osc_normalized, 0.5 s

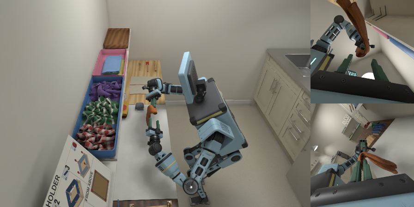R 454 -36 316, 1 96 -29, 77 -19 -61, 7. L 456 76 277, 1 -96 29, 79 18 58, 56. Base. Camera 516 1232 1348, -5 -78 -62, -100 4 2

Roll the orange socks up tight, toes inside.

[0.000, 0.000, 0.000, -0.004, -0.477, 0.155, 0.86, 0.005, 0.005, -0.008, 0.007, 0.475, -0.148, -0.12, 0.000, 0.000, 0.000]
